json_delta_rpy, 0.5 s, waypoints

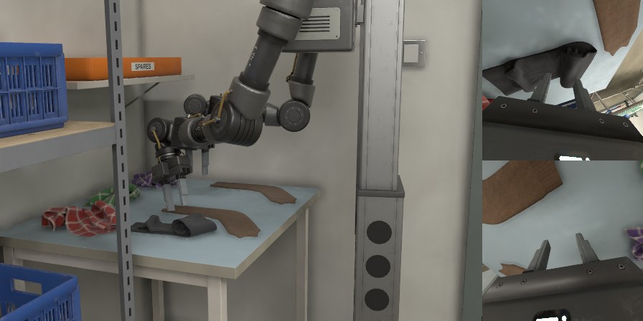R 445 -194 881, 0 0 -100, 93 -37 0, 50. L 410 119 850, -27 34 -90, -84 36 39, 44. Base. Camera -63 1503 1236, 21 -96 -18, -98 -21 -1

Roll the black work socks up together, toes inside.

{"right": {"position": {"x": -0.2, "y": 0.3, "z": 0.3}}, "left": {"position": {"x": -55.7, "y": 16.2, "z": 19.8}, "rotation": {"roll": -13.6, "pitch": -22.9, "yaw": -2.2}}}
